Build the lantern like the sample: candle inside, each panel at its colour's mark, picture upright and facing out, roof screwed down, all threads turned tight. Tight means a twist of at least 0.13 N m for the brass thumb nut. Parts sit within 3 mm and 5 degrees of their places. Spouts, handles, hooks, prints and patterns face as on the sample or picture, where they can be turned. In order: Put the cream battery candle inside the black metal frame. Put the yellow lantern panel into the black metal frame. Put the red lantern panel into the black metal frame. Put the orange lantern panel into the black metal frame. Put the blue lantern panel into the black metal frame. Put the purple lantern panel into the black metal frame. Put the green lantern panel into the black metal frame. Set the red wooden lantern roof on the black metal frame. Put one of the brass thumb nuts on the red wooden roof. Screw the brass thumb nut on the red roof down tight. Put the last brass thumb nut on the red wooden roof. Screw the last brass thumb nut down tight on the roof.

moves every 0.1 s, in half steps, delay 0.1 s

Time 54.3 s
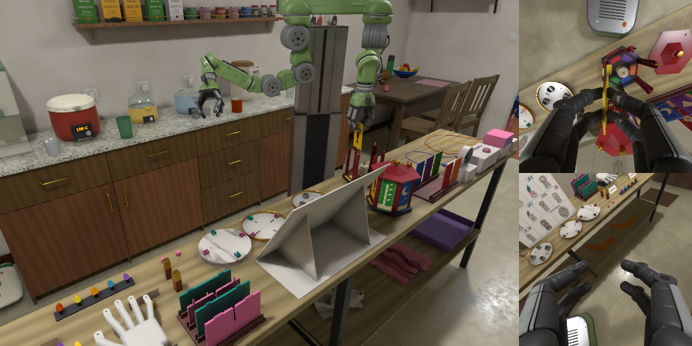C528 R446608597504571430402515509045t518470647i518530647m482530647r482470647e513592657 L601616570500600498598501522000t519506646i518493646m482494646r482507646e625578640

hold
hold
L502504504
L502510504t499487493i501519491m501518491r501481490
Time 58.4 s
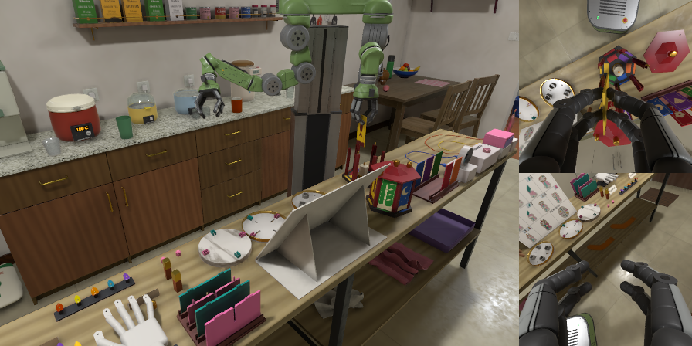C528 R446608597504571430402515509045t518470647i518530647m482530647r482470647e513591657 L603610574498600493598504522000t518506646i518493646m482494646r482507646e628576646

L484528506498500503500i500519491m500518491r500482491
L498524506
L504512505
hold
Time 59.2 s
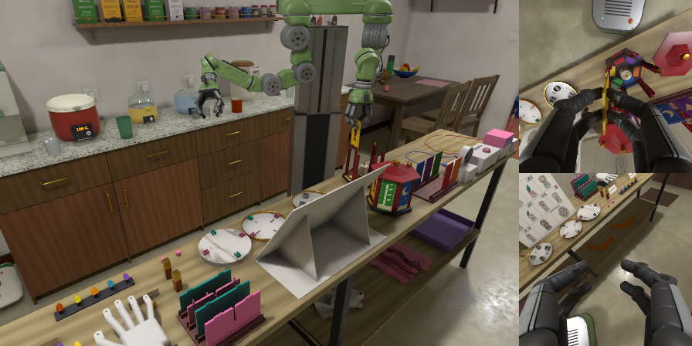C528 R446608596504571430402515509045t518470647i518530647m482530647r482470647e513591657 L599614574496600492597506522000t518506646i518493646m482494646r482507645e627580646

L500502503
L500508503499502502500
L500510503
L501508506
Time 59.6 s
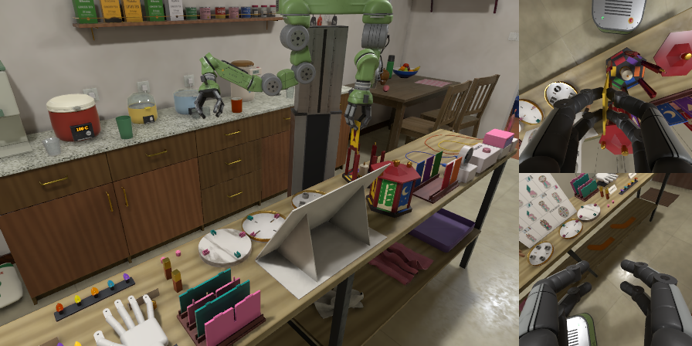C528 R446608596504571430402515509045t518470647i518530647m482530647r482470647e513591657 L599616574495600492598506521000t518506646i518493646m482494646r482507645e627581647

L500504503500500500500
L503504500504500501500
L503504495509500501500
L504508491510500503500
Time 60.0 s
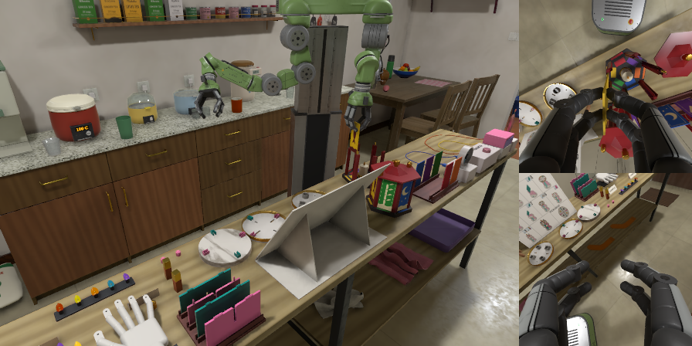C528 R446608597504571430402515509045t518470647i518530647m482530647r482470647e513591657 L599617574495600494598506521000t518506646i518493646m482494646r482507645e627581646

L506508492
L504504498503500502500
hold
hold
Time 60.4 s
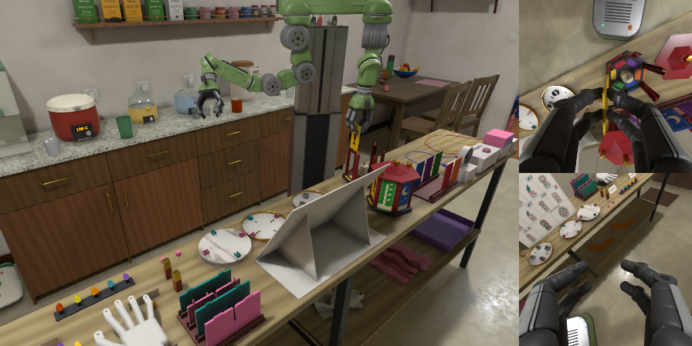C528 R446608596504571430402515509045t518470647i518530647m482530647r482470647e513591657 L599619572493600499598507521000t518506646i518493646m482494646r482507645e627580643

hold
hold
hold
L500498500
hold
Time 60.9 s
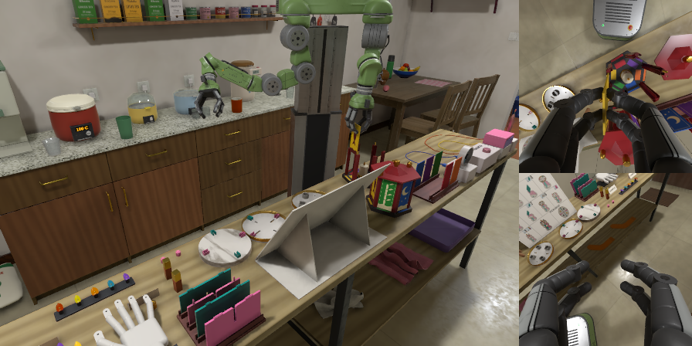C528 R446608597504571430402515509045t518470647i518530647m482530647r482470647e513591657 L599618572493600499598507521000t518506646i518493646m482494646r482507645e627579643

hold
hold
L502512504
L502528504
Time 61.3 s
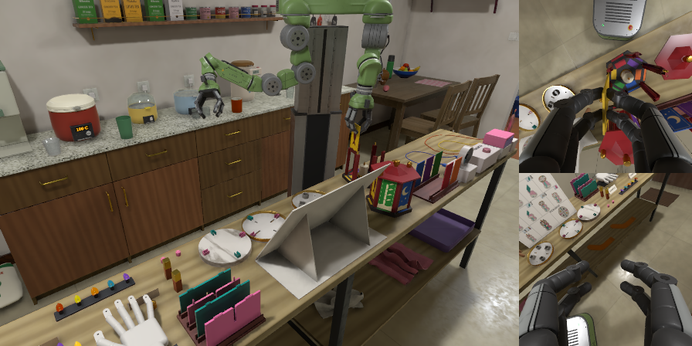C528 R446608596504571430402515509045t518470647i518530647m482530647r482470647e513591657 L599618572493600498598507521000t518506646i518493646m482494646r482507645e627579643

L502552504
L502568501
Re496510499 L502580501e502524504
L502582501
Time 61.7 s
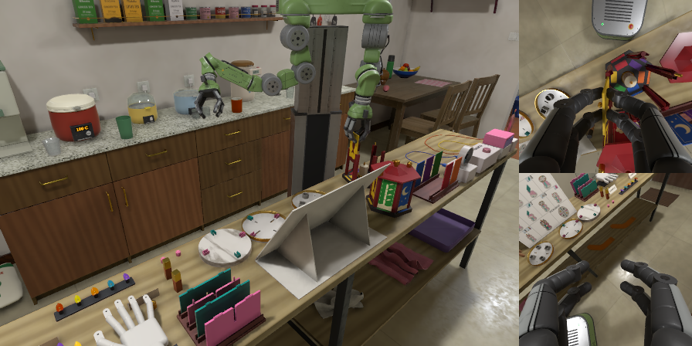C528 R446608597504571430402515509045t518470647i518530647m482530647r482470647e513591657 L599630572494600499598506521000t518506646i518493646m482494646r482507645e627585644

L502578504
L500570503
L500550503
L500530503
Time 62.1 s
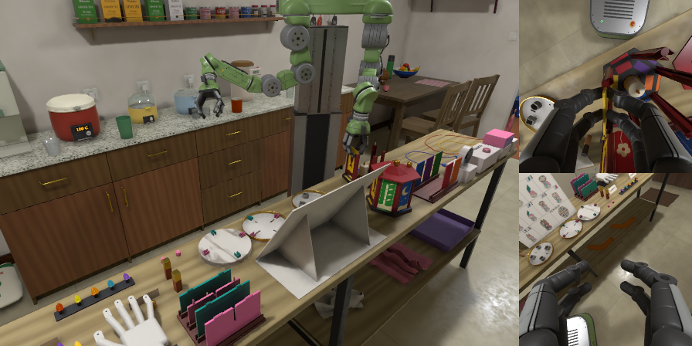C528 R446608597504571430402515509045t518470647i518530647m482530647r482470647e513592657 L599647572494600499598507521000t518506646i518493646m482494646r482507646e628592646

L500512503
hold
hold
Lt500493497i500510496m500509496r500490496
Lt500499500i500501500m500501500r500499500
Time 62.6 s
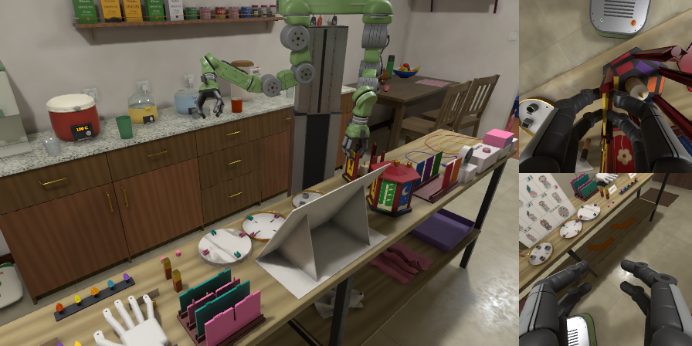C528 R446608597504571430402515509045t518470647i518530647m482530647r482470647e513592657 L599649572493600499598507521000t518507646i518492647m482493646r482508646e628593646

Lt500501500i500499500m500499500r500501500
Lt500501500i500498500m500499500r500501500
Lt500502499i500498499m500498499r500502499
Lt500502500i500497500m500497500r500502500
Lt500506500i500495500m500494500r500506500
hold
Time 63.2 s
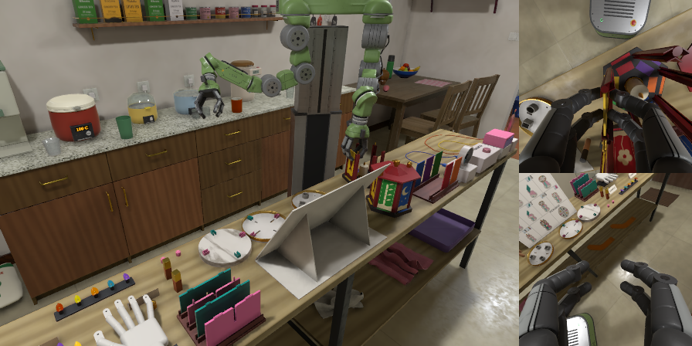C528 R446608596504571430402515509045t518470647i518530647m482530647r482470647e513592657 L599649572493600499598507521005t518510646i518489646m482490646r482511646e628593646

Li500497500m500496500r500503500
hold
Li500499500
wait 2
L502484501
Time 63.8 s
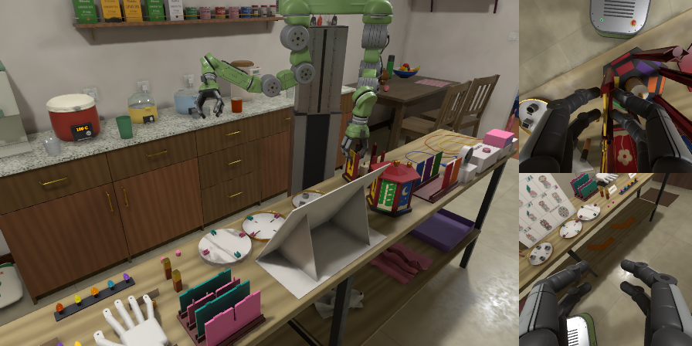C528 R446608597504571430402515509045t518470647i518530647m482530647r482470647e513592657 L599649572493600499598507521014t518515646i518485646m482486646r482515646e628593646

L502466501
L503438502
L510418500500496500500
L528418488501482498500
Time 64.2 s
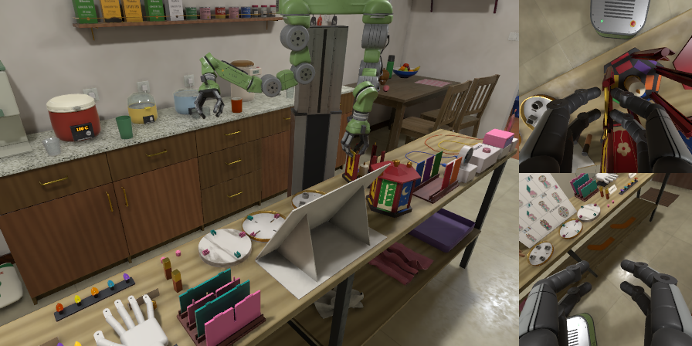C528 R446608596504571430402515509045t518470647i518530647m482530647r482470647e513592657 L599642572493600498598507521014t518515646i518485646m482486646r482515646e628590646

L551438477503466500500
L578466462503448500500
L599488450506436499500
L611496444506428499500
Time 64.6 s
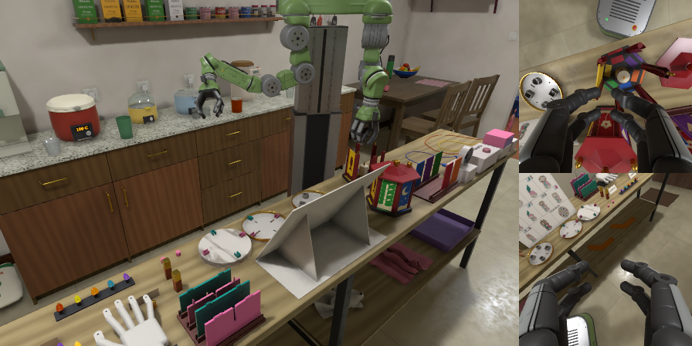C528 R445608597504571429402515509045t518470647i518530647m482530647r482470647e513592657 L609629567494600498590506543014t518515646i518485646m482486646r482515646e630582642

L614498446504426498500
L615498452502424497500
L616498457502424497500
L617498463501424496500
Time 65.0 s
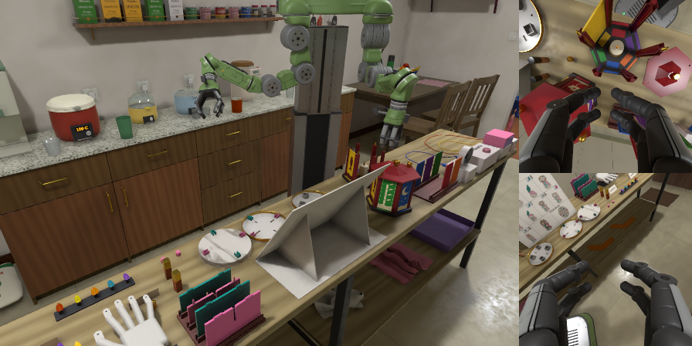C528 R446608596504571430402515509045t518470647i518530647m482530647r482470647e513592657 L632629556495600500556503583014t518515646i518485646m482486646r482515646e637577632

L620500470500424497500e546486464
L624500478500424497500e549486469
L626500484502426497500e552486471
L625498490501426496500
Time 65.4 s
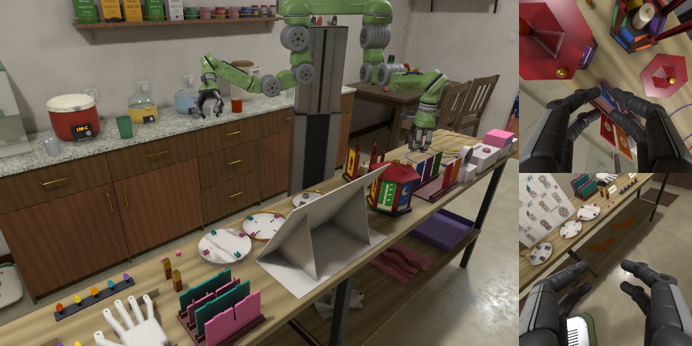C528 R446608596504571429402515509045t518470647i518530647m482530647r482470647e513592657 L661629548497600500497500600014t518515646i518485646m482486646r482515646e650572623

L623500497500426497500
L613510500500432497500
L598524501500444497500
L563540501500464497500
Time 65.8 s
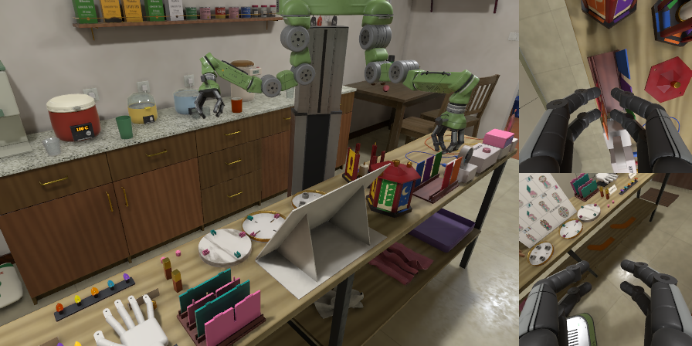C528 R446608596504571430402515509045t518470647i518530647m482530647r482470647e513592657 L683630547498600500453499588014t518515646i518485646m482486646r482515646e658569620

L532548500498480496500
L509538501
L502518501
L499504502
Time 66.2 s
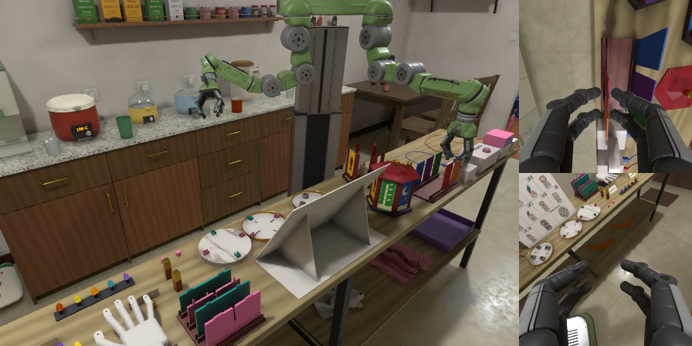C528 R446608596504571430402515509045t518470647i518530647m482530647r482470647e513592657 L692638547500600500437500578014t518515646i518485646m482486646r482515646e662571618

hold
hold
hold
L498510506497500498500
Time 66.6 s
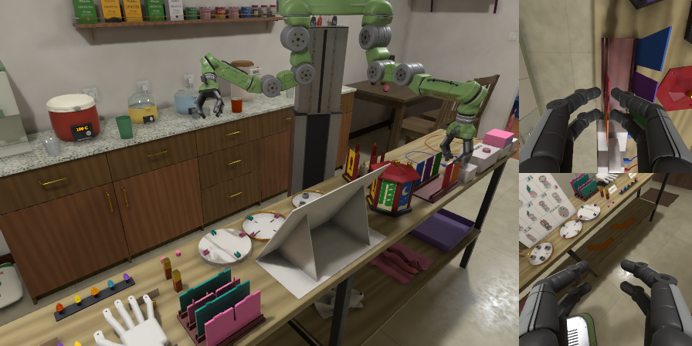C528 R446608597504571430402515509045t518470647i518530647m482530647r482470647e513592657 L691639547500600500438500578014t518515646i518485646m482486646r482515646e662571618

Re500498500 L496524509495498497500e490534517
L496542509
L498552506497500498500
L499548504
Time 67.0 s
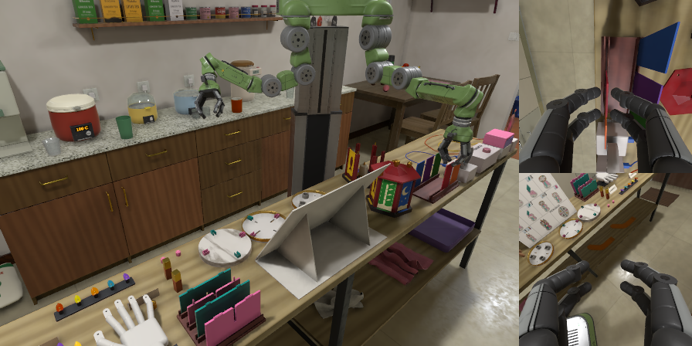C528 R446608597504571430402515509045t518470647i518530647m482530647r482470647e513592657 L691645548502600498437503578014t518515646i518485646m482486646r482515646e661578621

L500534503
L500516500
hold
hold
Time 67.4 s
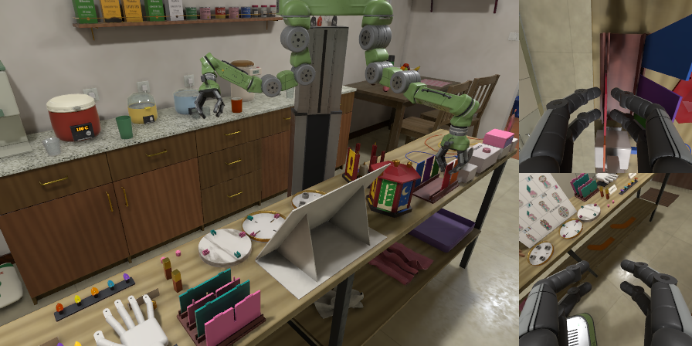C528 R446608596504571430402515509045t518470647i518530647m482530647r482470647e513592657 L691652548503600497437504578014t518515646i518485646m482486646r482515646e661580621

hold
hold
Lt500498500i500502500m500502500r500499500
Lt500495500i500504500m500504500r500496500
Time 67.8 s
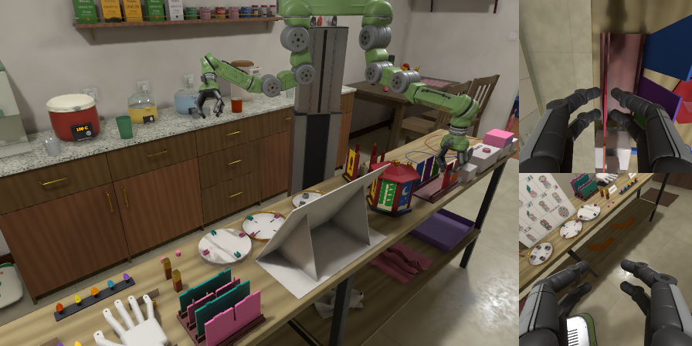C528 R446608597504571430402515509045t518470647i518530647m482530647r482470647e513592657 L691651548503600497437504578013t518514646i518485646m482486646r482515646e661580621

Li500504500
Lt500495500i500505500m500504500
Lt500496500i500505500m500504500r500496500
Lt500496500i500505500m500504500
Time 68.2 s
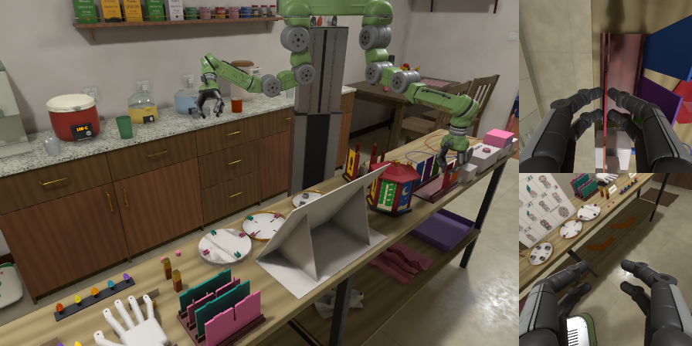C528 R446608596504571430402515509045t518470647i518530647m482530647r482470647e513592657 L691651548503600497437504578003t518509646i518490646m482490646r482511646e661580621

Lt501500500i500505500m500504500r500496500
Li500500499m500502501r500496501
Lt500498499i500502499m500501500r500499500
Lt500492497i500509496m500507496r500493496
Lt500488495i500517493m500515492r500486493
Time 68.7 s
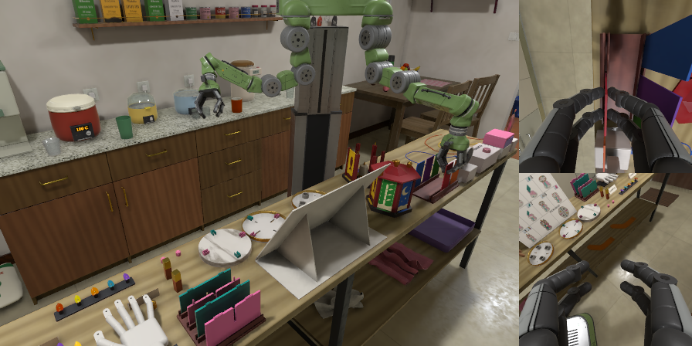C528 R446608597504571430402515509045t518470647i518530647m482530647r482470647e513592657 L691651548503600497437504578002t519509647i518491647m482492647r482509647e661580621

Lt500486493i500521489m500520489r500482490
L502496504i500520490m500518490
Re500498500 L502486504m500518491e500502500
L500468503e500494500
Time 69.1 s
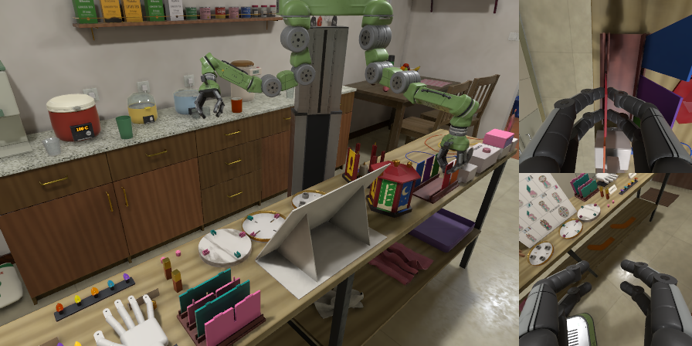C528 R446608596504571430402515509045t518470647i518530647m482530647r482470647e513592657 L691651548503600497437504578000t519507646i518493646m482494646r482507645e661580621

L500440503e501480498
Re498506499 L500414503
L499394502
L492390504
